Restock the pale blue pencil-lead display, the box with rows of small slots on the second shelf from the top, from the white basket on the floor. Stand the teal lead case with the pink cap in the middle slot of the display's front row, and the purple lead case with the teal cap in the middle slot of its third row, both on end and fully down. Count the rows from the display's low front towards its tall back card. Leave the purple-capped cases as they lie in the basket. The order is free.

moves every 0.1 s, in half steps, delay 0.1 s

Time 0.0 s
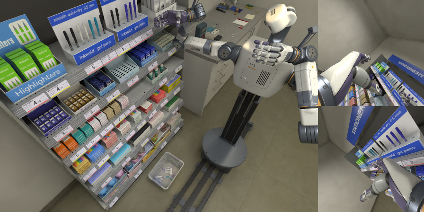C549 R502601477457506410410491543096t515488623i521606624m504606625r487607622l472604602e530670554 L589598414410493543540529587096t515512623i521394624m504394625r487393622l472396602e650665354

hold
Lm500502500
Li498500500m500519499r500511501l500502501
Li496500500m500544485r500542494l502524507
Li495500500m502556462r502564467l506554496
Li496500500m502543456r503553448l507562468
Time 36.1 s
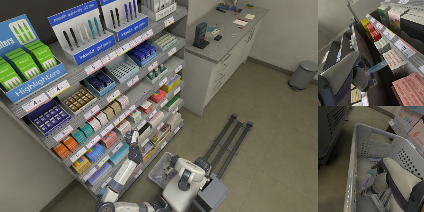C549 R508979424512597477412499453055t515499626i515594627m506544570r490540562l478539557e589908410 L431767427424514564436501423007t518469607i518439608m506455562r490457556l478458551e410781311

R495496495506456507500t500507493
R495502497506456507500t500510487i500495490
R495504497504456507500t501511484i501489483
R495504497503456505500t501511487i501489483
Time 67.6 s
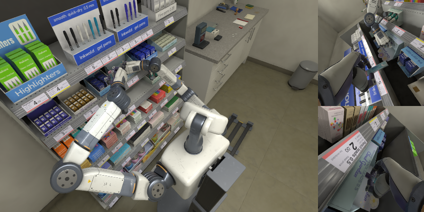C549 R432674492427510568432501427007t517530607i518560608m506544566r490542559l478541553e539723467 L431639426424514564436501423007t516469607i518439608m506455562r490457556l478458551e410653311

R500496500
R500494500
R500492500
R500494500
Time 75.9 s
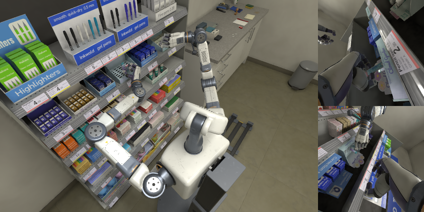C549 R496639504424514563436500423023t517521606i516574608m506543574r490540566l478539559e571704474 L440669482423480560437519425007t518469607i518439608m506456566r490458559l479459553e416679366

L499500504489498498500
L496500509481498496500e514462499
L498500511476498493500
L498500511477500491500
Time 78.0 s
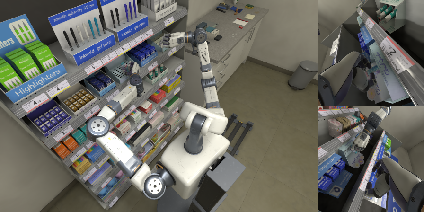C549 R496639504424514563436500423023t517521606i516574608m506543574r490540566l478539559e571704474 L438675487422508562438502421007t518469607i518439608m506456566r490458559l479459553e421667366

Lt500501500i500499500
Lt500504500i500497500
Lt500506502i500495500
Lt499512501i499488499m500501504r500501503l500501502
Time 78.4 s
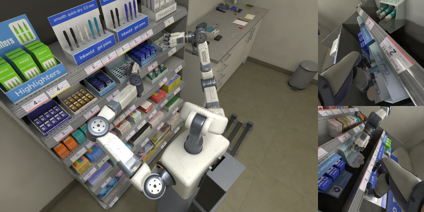C549 R496639504424514563436500423023t517521606i516574608m506543574r490540566l478539559e571704474 L438675487422508562438502421009t518470606i518438608m506456566r490458559l479459553e421667366

Lt499508501i499490500m500500506r500501505
Lt499504499i499494500m500500506l501502503
Lm500500504r500500504l501502503
Lm500500503
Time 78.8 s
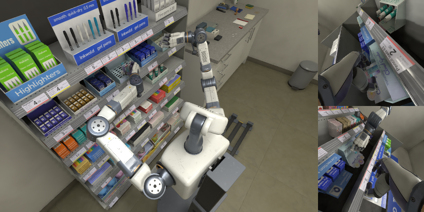C549 R496639504424514563436500423023t517521606i516574608m506543574r490540566l478539559e571704474 L438675487422508562438502421024t517480608i517427608m506456571r490459563l479460555e421667366

L502500498r500500502l500500502
L507500494
L515498486l500500501
L526498478l500500501
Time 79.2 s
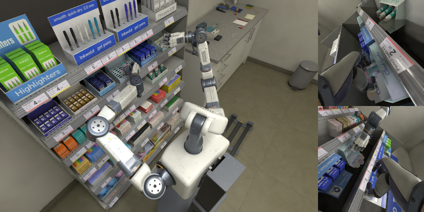C549 R496639504424514563436500423023t517520606i516574608m506543574r490540566l478539559e571704474 L439675486422508562438502421023t517480607i517427608m506456574r490460566l479461558e421667366

L536494469e502482489
L549490454e503474487
L560486439e502470481
L557484426e498470474
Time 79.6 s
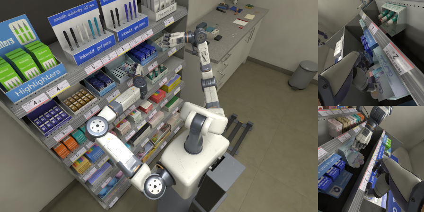C549 R496639504424514563436500423023t517521606i516574608m506543574r490540566l478539559e571704474 L446673480422508562438502421023t517480607i517427608m506456574r490459566l479461559e421664364

L546484420e495470466
L532486421
L523490429
L516492441
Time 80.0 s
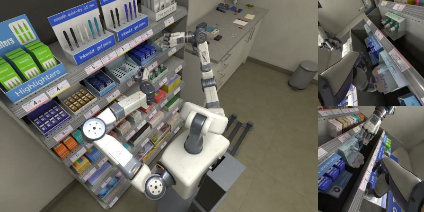C549 R497639504424514563436500423023t517521606i516574608m506543574r490540566l478539559e571704474 L455671465422508562438502422023t517480607i517427608m506456574r490459566l479461559e420659358

L512494454
L509498467
L505498478
L504498489
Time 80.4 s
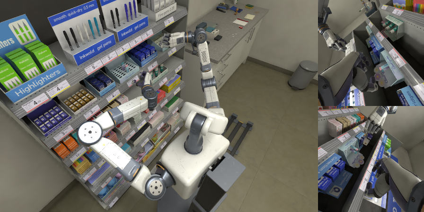C549 R496639504424514563436500423023t517521606i516574608m506543574r490540566l478539559e571704474 L458669455422508562438502421023t517480607i517427608m506456574r490459566l479461559e418656353

hold
hold
hold
hold
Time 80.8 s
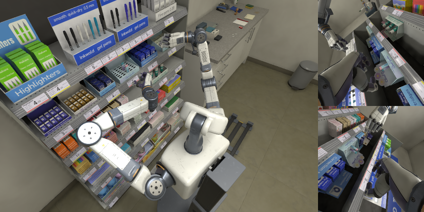C549 R496639504424514563436500423023t517521606i516574608m506543574r490540566l478539559e571704474 L458669454422508562438502421023t517480607i517427608m506456574r490459566l479461559e418656353

hold
hold
hold
hold
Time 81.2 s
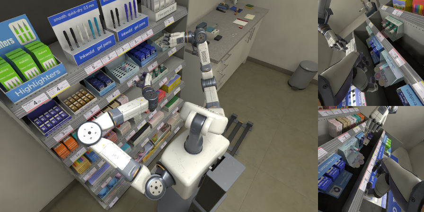C549 R496639504424514563436500423023t517521606i516574608m506543574r490540566l478539559e571704474 L458669454422508562438502421023t517480607i517427608m506456574r490459566l479461559e418656353

hold
hold
hold
hold
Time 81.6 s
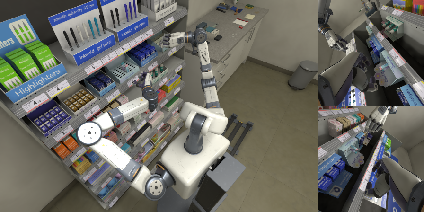C549 R496639504424514563436500423023t517521606i516574608m506543574r490540566l478539559e571704474 L458669454422508562438502421023t517480607i517427608m506456574r490459566l479461559e418656353

done
